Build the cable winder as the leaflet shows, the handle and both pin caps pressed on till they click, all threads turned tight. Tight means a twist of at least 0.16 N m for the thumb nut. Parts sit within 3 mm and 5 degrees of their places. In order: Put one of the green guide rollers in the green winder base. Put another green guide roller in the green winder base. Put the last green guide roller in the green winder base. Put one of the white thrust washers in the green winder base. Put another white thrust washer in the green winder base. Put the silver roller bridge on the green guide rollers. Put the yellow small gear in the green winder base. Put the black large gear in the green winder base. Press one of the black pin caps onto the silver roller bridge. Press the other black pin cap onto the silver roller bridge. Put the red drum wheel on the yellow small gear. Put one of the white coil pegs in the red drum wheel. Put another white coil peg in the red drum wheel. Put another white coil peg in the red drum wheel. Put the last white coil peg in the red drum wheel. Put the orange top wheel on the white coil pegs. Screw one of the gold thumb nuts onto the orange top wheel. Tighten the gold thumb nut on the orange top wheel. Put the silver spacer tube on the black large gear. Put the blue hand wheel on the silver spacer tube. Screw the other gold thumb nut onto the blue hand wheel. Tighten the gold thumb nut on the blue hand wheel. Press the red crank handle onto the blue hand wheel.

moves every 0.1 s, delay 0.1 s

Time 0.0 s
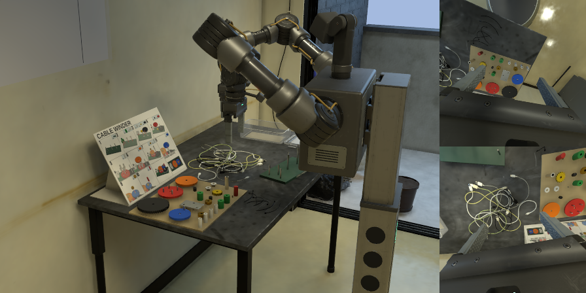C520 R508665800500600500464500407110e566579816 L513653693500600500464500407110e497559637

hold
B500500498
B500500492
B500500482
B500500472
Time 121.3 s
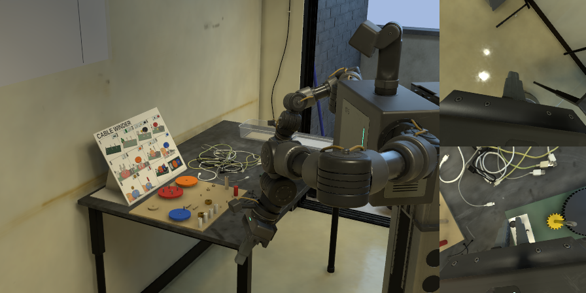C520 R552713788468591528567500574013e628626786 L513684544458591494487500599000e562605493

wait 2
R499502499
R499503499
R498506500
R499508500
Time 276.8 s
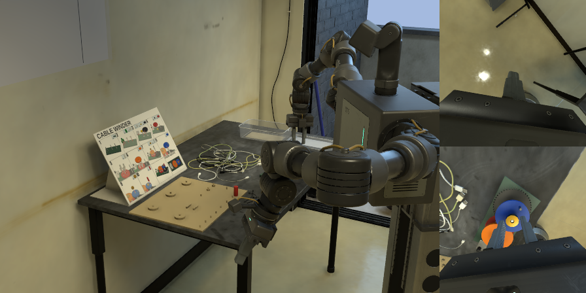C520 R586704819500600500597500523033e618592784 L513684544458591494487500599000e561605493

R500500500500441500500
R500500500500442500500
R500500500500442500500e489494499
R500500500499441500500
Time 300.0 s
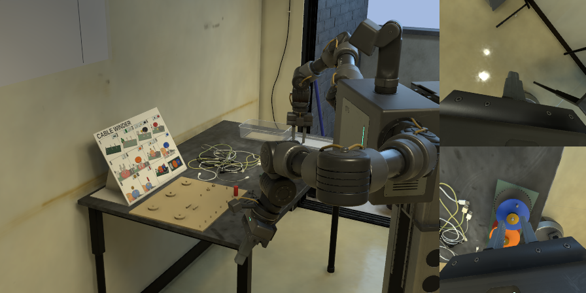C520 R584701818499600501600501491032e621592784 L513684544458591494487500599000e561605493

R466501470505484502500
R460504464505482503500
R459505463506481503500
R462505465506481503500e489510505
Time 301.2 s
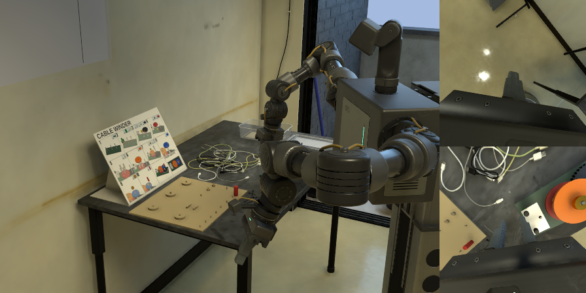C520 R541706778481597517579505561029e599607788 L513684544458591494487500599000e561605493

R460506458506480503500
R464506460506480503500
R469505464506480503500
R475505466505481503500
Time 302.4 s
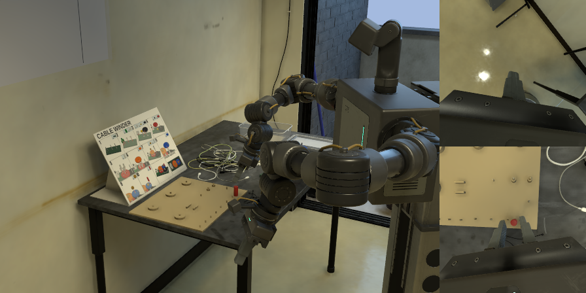C520 R515714738459591509522500598029e575634783 L513684544459591494487500599000e561605493

R500504500
hold
hold
hold
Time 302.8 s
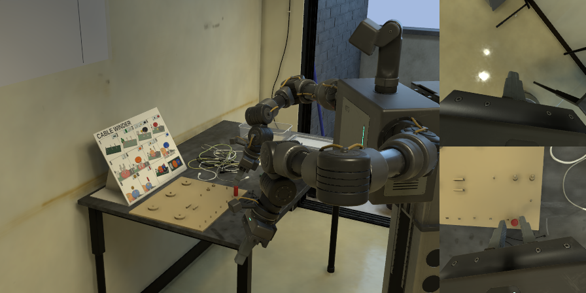C520 R515716738458590509521500598029e575634783 L513684544458591494487500599000e561605493

hold
R500503501e501505501
R499506502
R499512502
R499514501
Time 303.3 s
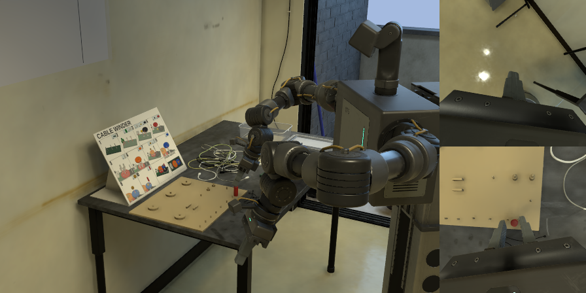C520 R515717739458590509521500598029e575636783 L513684544458591494487500599000e562605493

R501514500
R501510500
R500506500
R500504500
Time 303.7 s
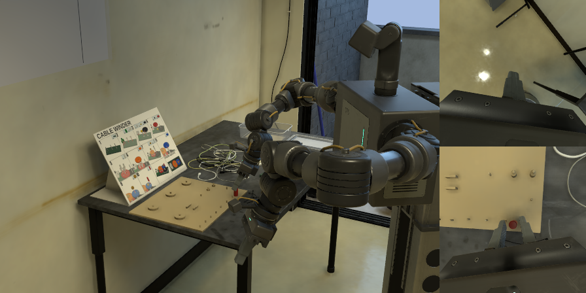C520 R514722739458590509521500598029e575637783 L513684544458591494487500599000e562605493

hold
hold
hold
R500500499499500499471
hold
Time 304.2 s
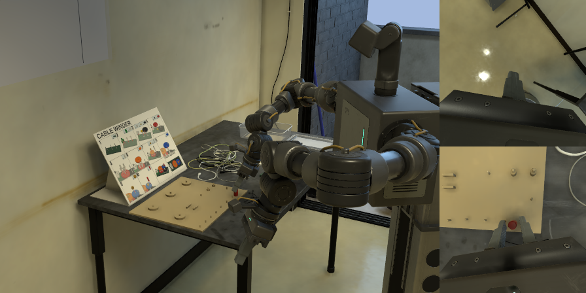C520 R514723739458590509521500598029e575638783 L513684544458591494487500599000e562605493

R500500500500500500500
hold
hold
hold
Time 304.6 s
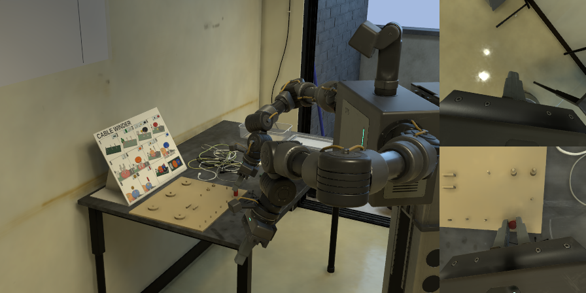C520 R514723739458591508521500598016e575638783 L513684544458591494487500599000e562605493

R500497500
R500491500
R501483504500499500500
R503475511500498500500
R507472524500496500500
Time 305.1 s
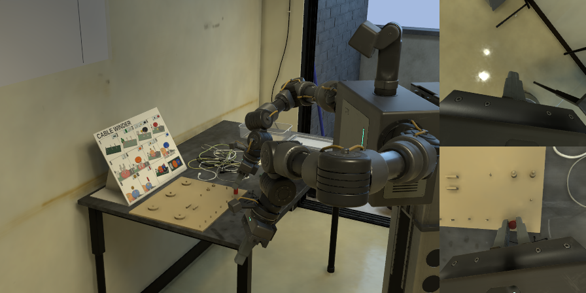C520 R515719740458591508520500598016e577634784 L513684544459591494487500599000e562605493

R511473537500495500500
R517477547500494500500
R523481549499492500500
R529484547499491500500
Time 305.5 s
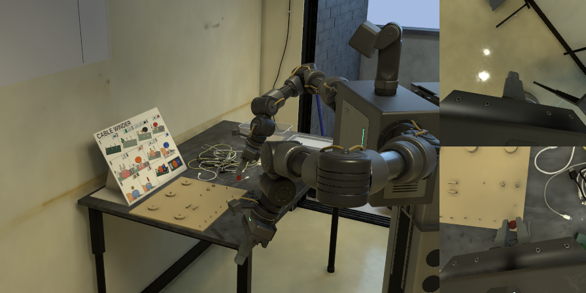C520 R518710752458591506515500599016e588621788 L513684544458591494487500599000e562605493

R534486546500491500500e544450497
R537487544500492500500
R539489542500493501500
R542491541500494500500
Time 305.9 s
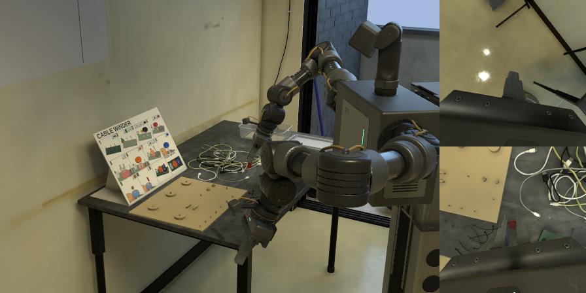C520 R530704770458591501503500600015e604601787 L513684544458591494487500599000e562605493

R543492540500494500500
R543492539500494500500
R543492538500494500500
R544492538500494500500
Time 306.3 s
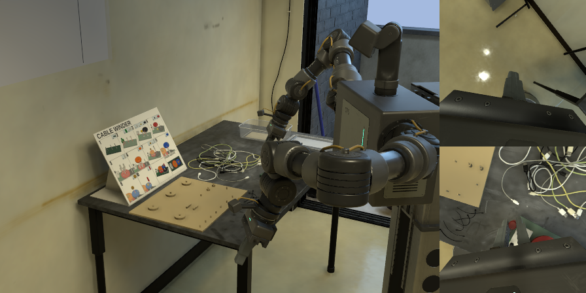C520 R546701786458591497494501600015e616589783 L513684544458591494487500599000e562605493

R545492538500493500500
R544492537500493500500e519494493
R544493537500493500500
R544493538500493500500
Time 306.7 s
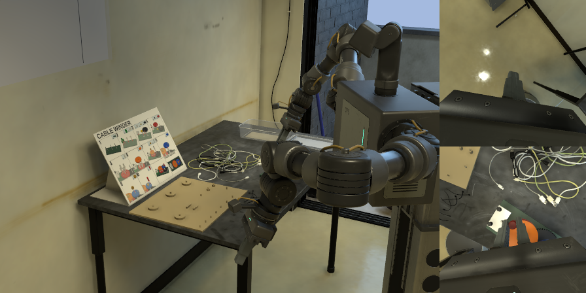C520 R565697802458590493484500599015e626584780 L513684544458591494487500599000e562605493

R544493538500492500500
R543493537500493499500
R543494536500494499500
R537497531500495500500
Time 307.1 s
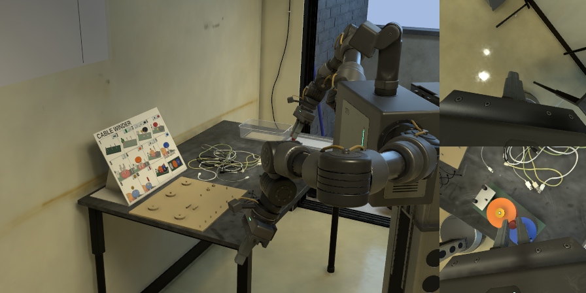C520 R582694817459591488475501597015e628585780 L513684544458591494487500599000e562605493

R528503524500495500500
R516507514
R507509506501498500500
R502507501
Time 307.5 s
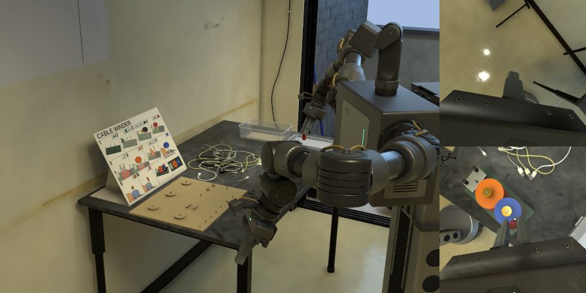C520 R592696826460590486469501595015e629590781 L513683544458591494487500599000e562605493

hold
hold
hold
hold
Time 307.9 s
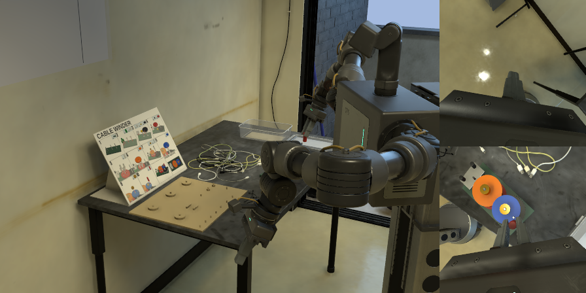C520 R592697826460591487469500595015e629591781 L513684544458591494487500599000e562605493

R499500500
hold
R500500500
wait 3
R497500499
R494501498
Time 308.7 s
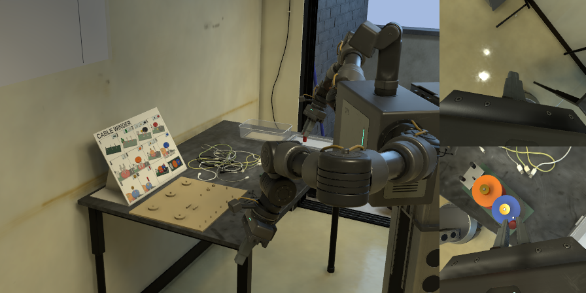C520 R592697826460591487469500595015e629591781 L513684544458591494487500599000e562605493

R492501497
R493502498
R495503498
R498505499
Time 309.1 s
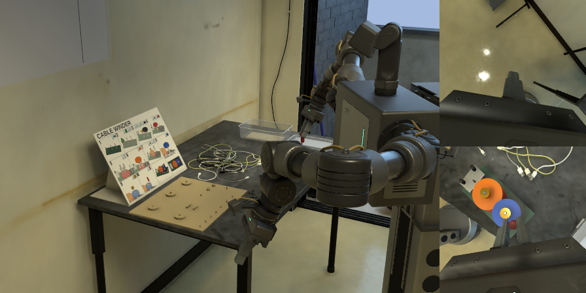C520 R589698825460591487469500595015e628591782 L513684544458591494487500599000e562605493

R500507499
R500508500
R500509500
R500509500
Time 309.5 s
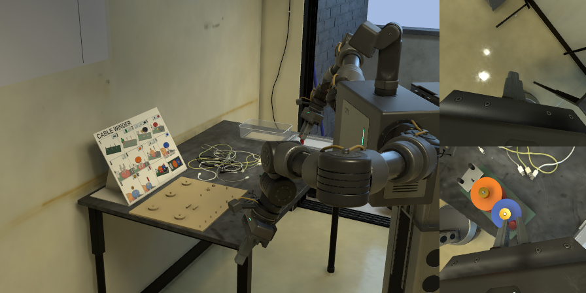C520 R589700825460591486469500595015e628593782 L513684544458591494487500599000e562605493

R500508500499500500500
R501506501498500501500
R501506501496500503500
R501509501496500503500
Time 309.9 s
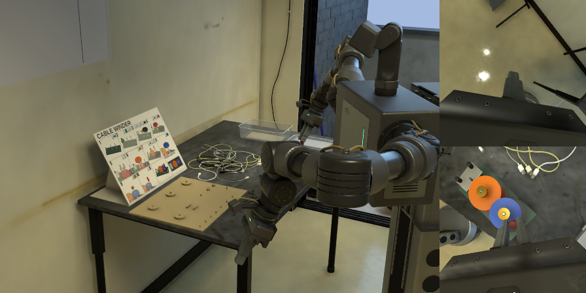C520 R589703825459590485469501595015e627596783 L513684544458591494487500599000e562605493

R501510501496500503500
R500511501497500501500
hold
hold
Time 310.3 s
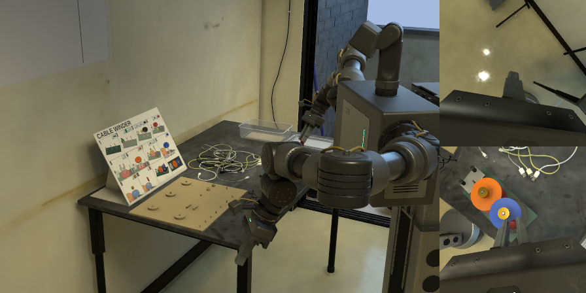C520 R590703825454587481469504595016e630601784 L513684543458591495487500599000e562605493

R499508500500500498500
R499506500501500497500
R499502499503500496500
R499499499504500495500
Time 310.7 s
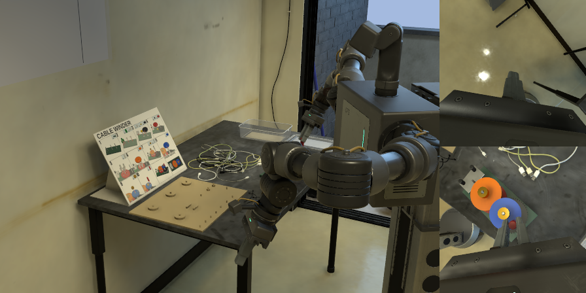C520 R590703825456588482469504595016e629600784 L513684543458591494487500599000e562605493

R499497499504500496500
R499496499503500497500
R500496499
hold
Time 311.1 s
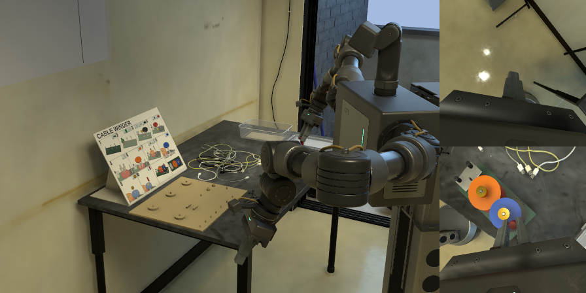C520 R589702825460591486469501595015e627595783 L513684544458591494487500599000e562605493

hold
R500497500499500501510 L500500499500500500540
R500497500500500501508 L500500499500500500540
L500501499500500500540
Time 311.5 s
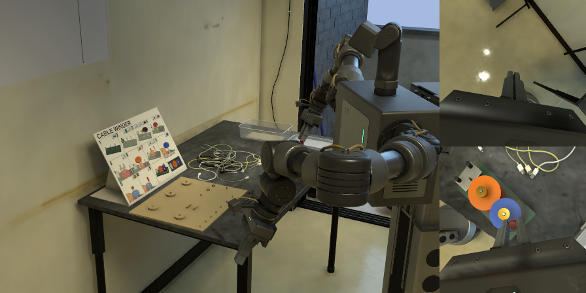C520 R589702825460591487469500595025e627594783 L513683544458591494487500599016e562605493

R501499499500500500500 L500501500500500500540
L500500500500500500529
hold
hold
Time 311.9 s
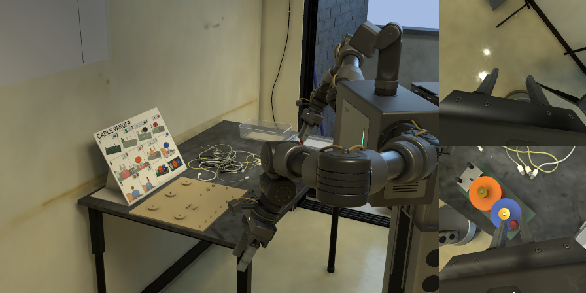C520 R589701825460591487469500595025e627594783 L513683544458591494487500599059e562605494

hold
R500499500
R500494500
R500486500
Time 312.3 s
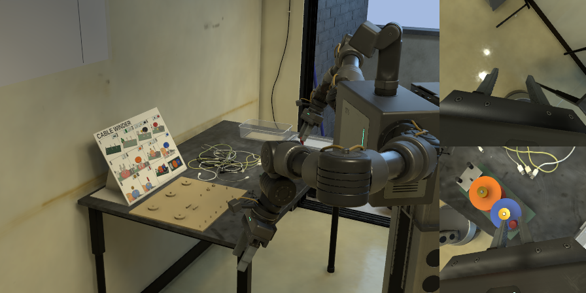C520 R589701825460591487469500595023e627594783 L513683544458591494487500599059e562605494

R503473501
R508461502500500500537
R519455505
R529454508
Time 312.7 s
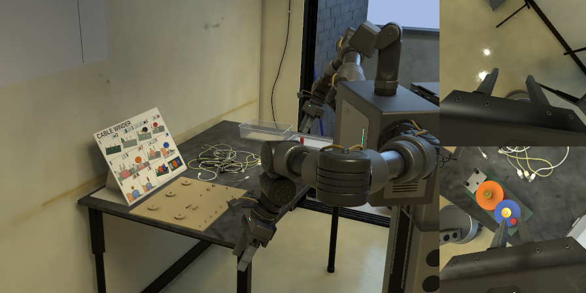C520 R591690826460591487469500595023e628587780 L513683544458591494487500599059e562605494

R534459510 L501500500
R531464510
R523474508
R515483505
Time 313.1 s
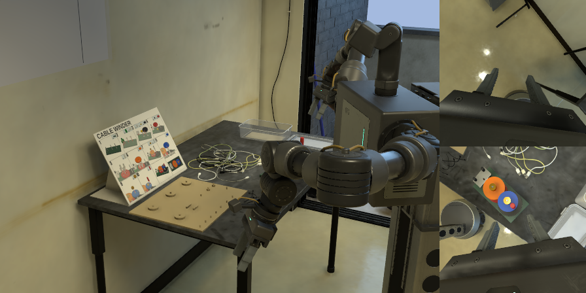C520 R603675830460591487469500595060e633579775 L513683544458591494487500599059e562605494

R507493502
hold
R500500500
hold
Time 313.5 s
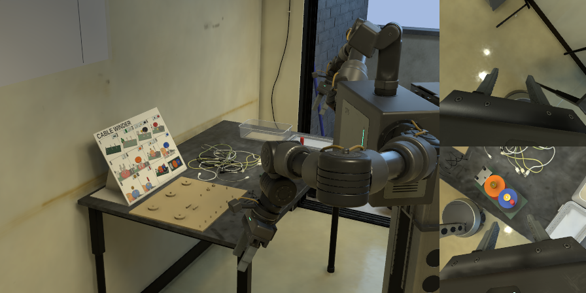C520 R606672830460591487469500595060e635578774 L513683544458591494487500599059e562605493

hold
hold
hold
hold
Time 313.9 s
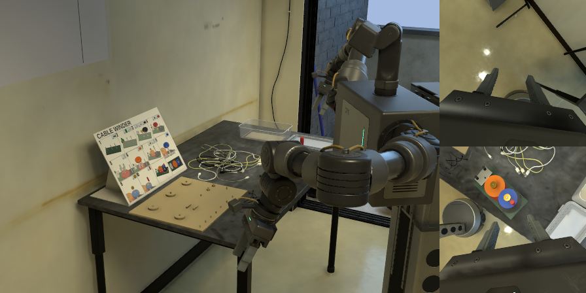C520 R606672830460591487469500595060e635578774 L513683544458591494487500599059e562605493

hold
hold
hold
hold
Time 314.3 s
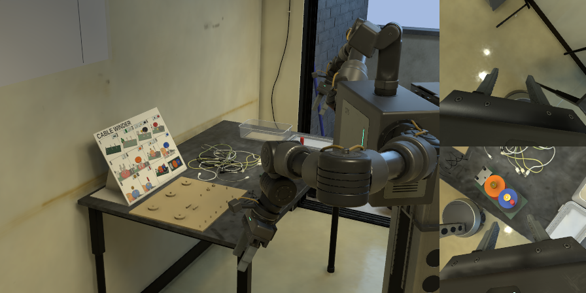C520 R606672830460591487469500595060e635578774 L513683544458591494487500599059e562605493

done
